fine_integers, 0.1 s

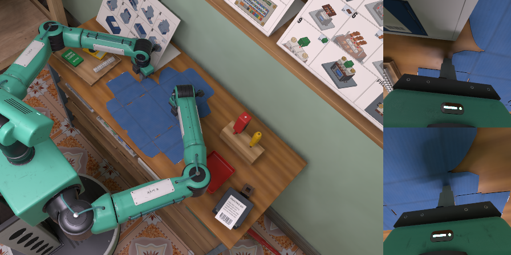R 666 -71 15, 0 1 -100, 1 -100 -1, 0. L 664 196 12, 0 0 -100, 0 -100 0, 0. Base. Camera 78 -548 1446, 37 25 -89, 75 -65 13
66556,-7076,1509,-31316,-99,-19,0,66414,19598,1204,-31391,-22,-3,0,0,0,0

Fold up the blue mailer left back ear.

66556,-8850,913,-31383,-92,44,15,66465,18092,1285,-31416,-32,-20,15,-2,-22,-3
